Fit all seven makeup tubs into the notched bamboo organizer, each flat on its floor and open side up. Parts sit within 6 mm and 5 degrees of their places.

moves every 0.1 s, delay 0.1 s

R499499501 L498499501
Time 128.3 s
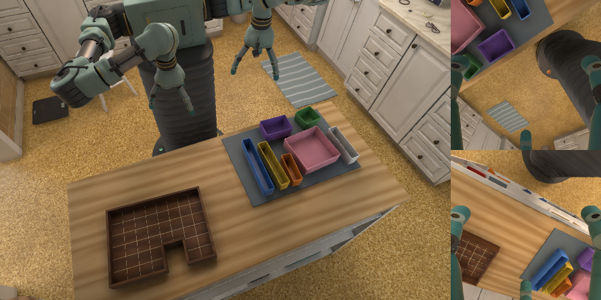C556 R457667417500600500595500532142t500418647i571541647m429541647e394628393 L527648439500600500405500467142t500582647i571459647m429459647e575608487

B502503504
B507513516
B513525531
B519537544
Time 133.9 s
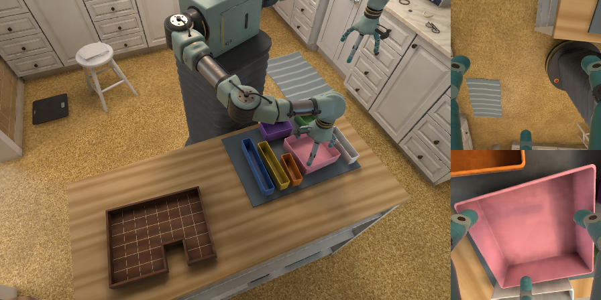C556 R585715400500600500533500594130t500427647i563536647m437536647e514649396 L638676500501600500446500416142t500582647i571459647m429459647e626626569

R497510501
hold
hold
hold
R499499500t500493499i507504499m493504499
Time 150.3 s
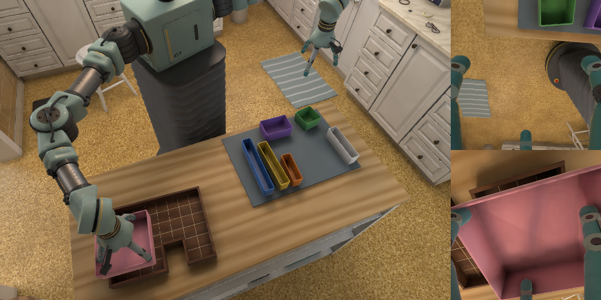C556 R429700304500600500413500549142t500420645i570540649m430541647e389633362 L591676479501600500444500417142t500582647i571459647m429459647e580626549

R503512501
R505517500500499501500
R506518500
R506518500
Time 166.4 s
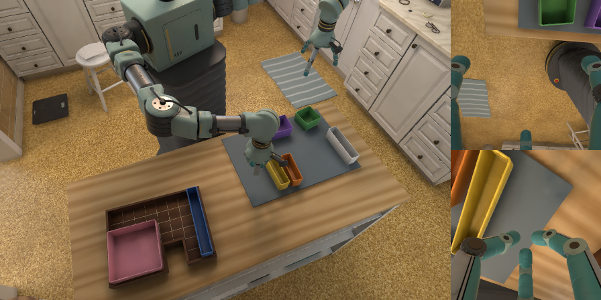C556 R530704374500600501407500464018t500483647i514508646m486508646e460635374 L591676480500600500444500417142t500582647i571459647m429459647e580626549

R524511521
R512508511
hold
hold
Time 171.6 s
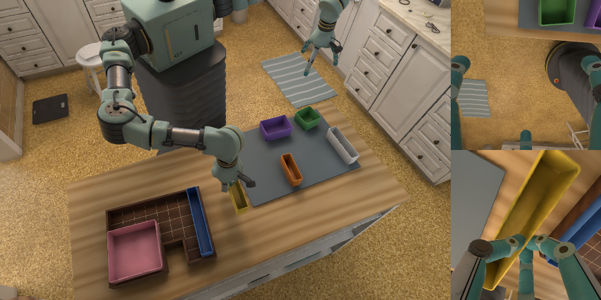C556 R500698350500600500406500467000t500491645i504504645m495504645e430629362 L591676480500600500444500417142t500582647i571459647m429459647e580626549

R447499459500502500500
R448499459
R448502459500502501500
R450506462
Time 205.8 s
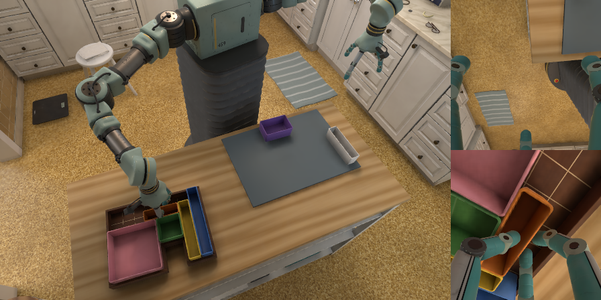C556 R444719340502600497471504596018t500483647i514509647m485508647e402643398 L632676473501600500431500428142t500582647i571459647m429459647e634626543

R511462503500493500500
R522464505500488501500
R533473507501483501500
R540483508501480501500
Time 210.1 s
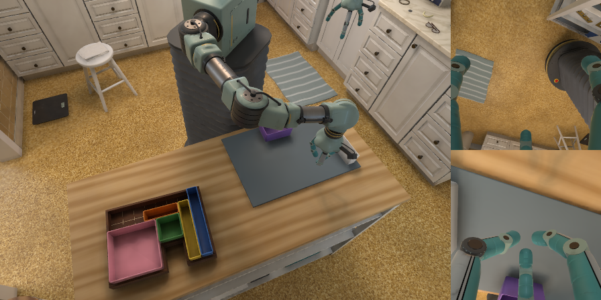C556 R590705386500600500402500482018t500483647i514509647m485509647e520636381 L634676547501600500475500403142t500582647i571459647m429459647e600626609

B500500551
B500500539
B500500528
B500500516
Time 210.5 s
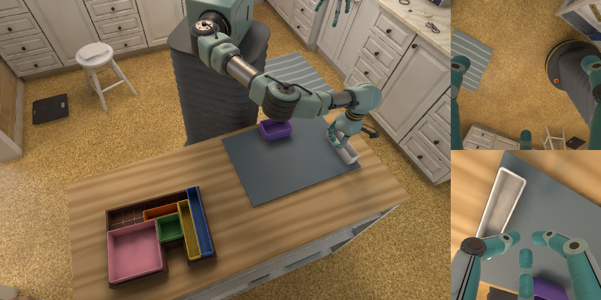C556 R608706403500600500406500467018t500483647i514509647m485509647e540636387 L627676569501600500490500400142t500582647i571459647m429459647e584626625

hold
hold
hold
hold
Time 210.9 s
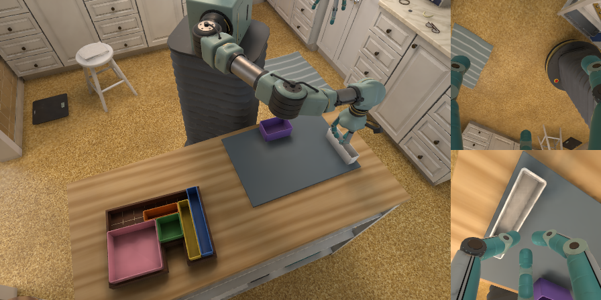C556 R611706406500600500407500464018t500483647i514509647m485509647e543636388 L625676572501600500493500400142t500582647i571459647m429459647e581626627

hold
R501507502
R503515504500499500500
R503522504
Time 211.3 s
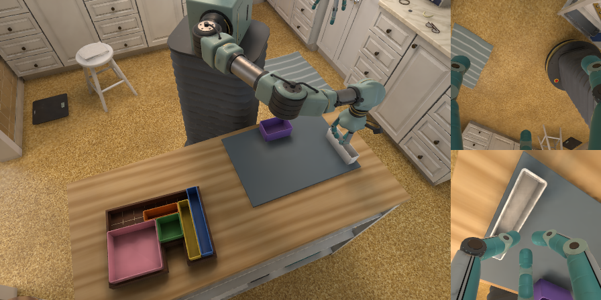C556 R612707406500600500407500464018t500483647i514509647m485509647e543636388 L625676572501600500493500400142t500582647i571459647m429459647e581626627

R502522503500499500500
R500520501
R498517500
R498510500
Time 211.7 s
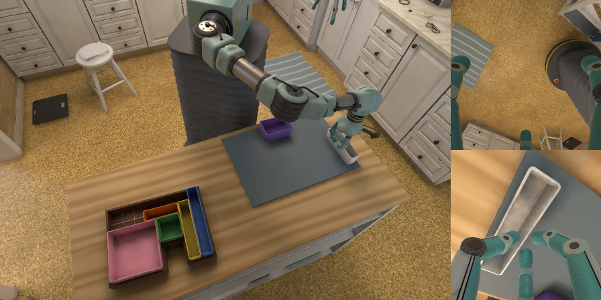C556 R613715407499600500407500463018t500483647i514509647m485509647e545641390 L625676572500600500493500400142t500582647i571459647m429459647e581626627

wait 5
R499499500
hold
hold
hold
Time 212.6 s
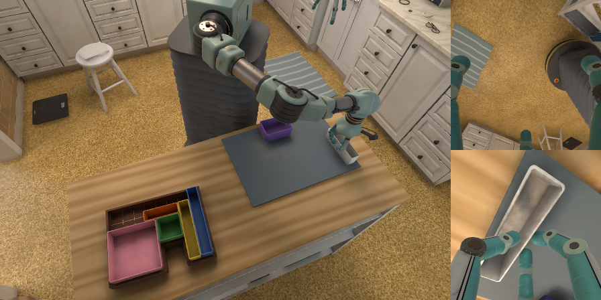C556 R613717407500600500407500463018t500483647i514509647m485509647e546643391 L625676572501600500493500400142t500582647i571459647m429459647e581626627

Rt500505500i496497500m504498500
hold
Rt500505500i496497500m504497500
Rt500505500i495497500m504497500
Rt500505500i495497500m504497500
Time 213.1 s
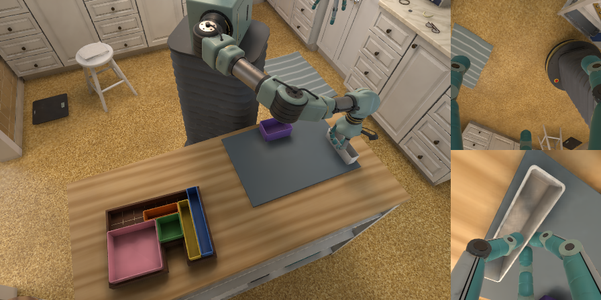C556 R613717408500600500407500463009t500488647i511506647m489506647e546643391 L625676572501600500493500400142t500582647i571459647m429459647e581626627

Rt500500499i495497500m505497500
Rt500499499i500499499m506497499
Rt500503498i497498498m502498498
Rt500517492i483489488m516490488
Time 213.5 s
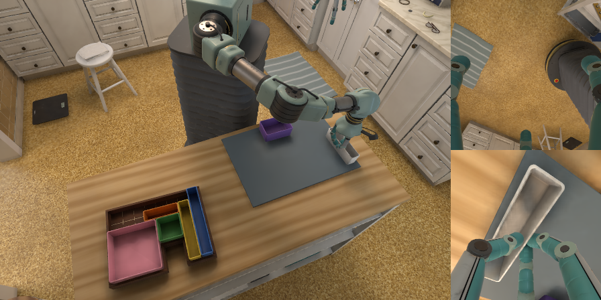C556 R613717408500600500407500463004t500488647i508505647m493505647e546643391 L625676572501600500493500400142t500582647i571459647m429459647e581626627

Rt500529483i469481473m528483474
Rt500534475i462477459m537478460
hold
R498491500
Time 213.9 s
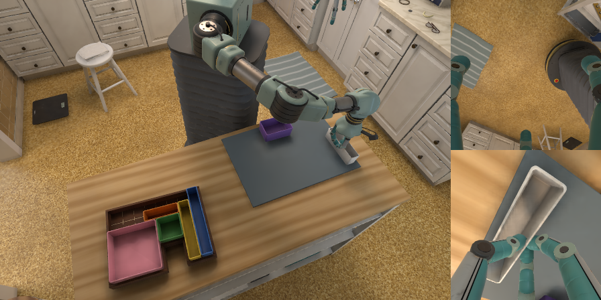C556 R613717407500600500407500463000t500492646i504505646m495505645e546643391 L625676572501600500493500400142t500582647i571459647m429459647e581626627

R499479500
R499468500
R498462500
R495462496500503500500
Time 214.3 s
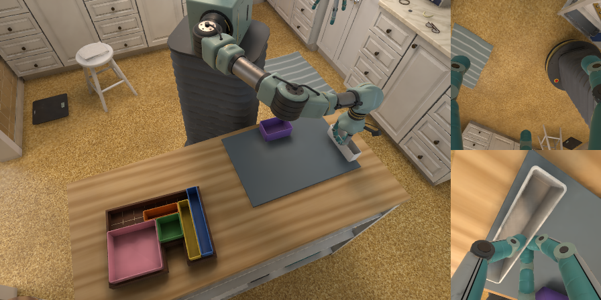C556 R613710408500600500407500463000t500492646i504505646m495505645e545640390 L625676572501600500493500400142t500582647i571459647m429459647e581626627

R491465491500508500500
R486474484500514500500
R482483480500518500500
R478491475500520500500
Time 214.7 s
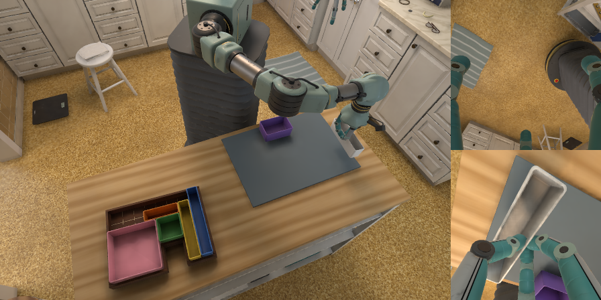C556 R610699404500600500403500474000t500492646i504505646m495505645e542632388 L625676572501600500493500400142t500582647i571459647m429459647e581626627

R475495471500520500500
R472498468500520500500
R470499466500520500500
R469499465500521500500
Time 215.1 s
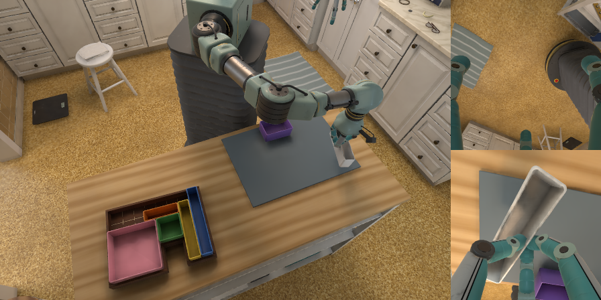C556 R601698393500600500400500499000t500492646i504505646m495505645e533632381 L625676572501600500493500400142t500582647i571459647m429459647e581626627

R468499465500521500500
R469500465500521500500
R469500466500520500500
R473500470500517500500
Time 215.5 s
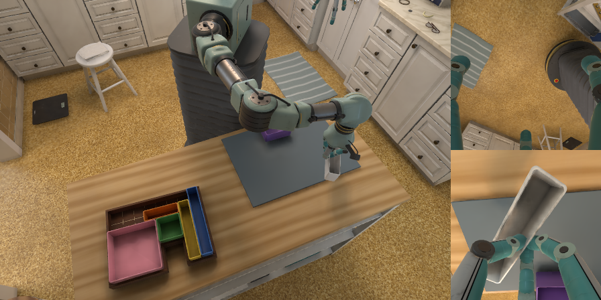C556 R590698381500600500403500525000t500492646i504505646m495505645e521633375 L625676572501600500493500400142t500582647i571459647m429459647e581626627

R478499476500514500500
R486499485500509500500
R493499493
hold
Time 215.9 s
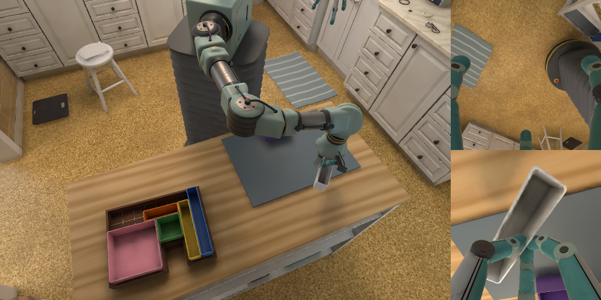C556 R583698372500600500409500541000t500492646i504505646m495505645e513633371 L625676572501600500493500400142t500582647i571459647m429459647e581626627

hold
hold
hold
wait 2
B500500495
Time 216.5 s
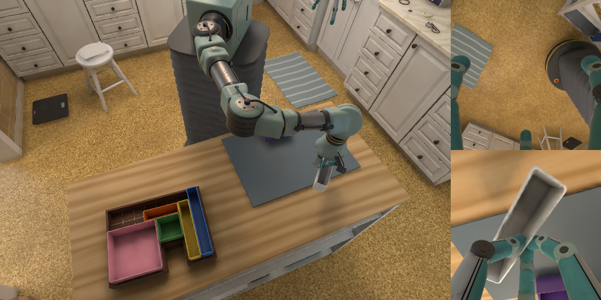C556 R583698372500600500409500541000t500492646i504505646m495505645e513633371 L625676572501600500493500400142t500582647i571459647m429459647e581626627

B500500485
B500500474
B500500464
B500500455
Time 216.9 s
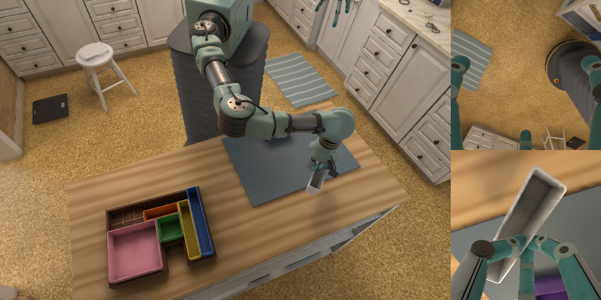C556 R576698368500600500411500546000t500492646i504505646m495505645e507633370 L628676565501600500488500401142t500582647i571459647m429459647e586626623

B500499446
B500499439
B500500432
B500500427
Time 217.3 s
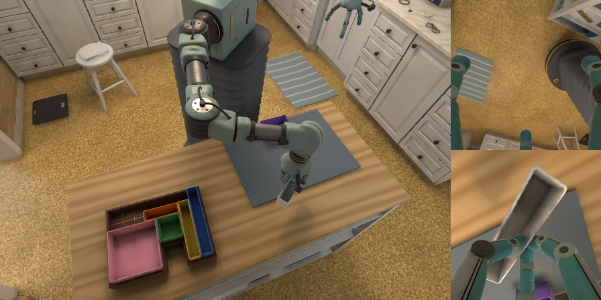C556 R554698357500600500419500558000t500492646i504505646m495505645e484633370 L634676545500600500474500404142t500582647i571459647m429459647e602626607

B500499423
R499498501 B500499420
B500500419
B500500420
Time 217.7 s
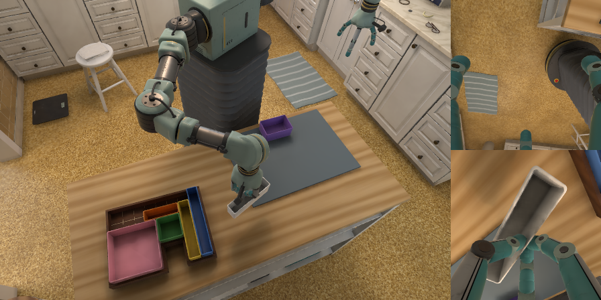C556 R511698346500600500436500577000t500492646i504505646m495505645e452633375 L637676506500600500450500414142t500582647i571459647m429459647e620626579

B500500423
B500499426
B500499431
B500500437
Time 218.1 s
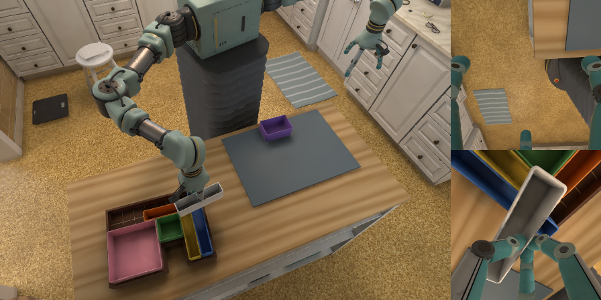C556 R473698346500600500456500590000t500492646i504505646m495505645e421633388 L632676473500600500431500427142t500582647i571459647m429459647e632626548

B500500445
B500500454
B500500463
B500500473
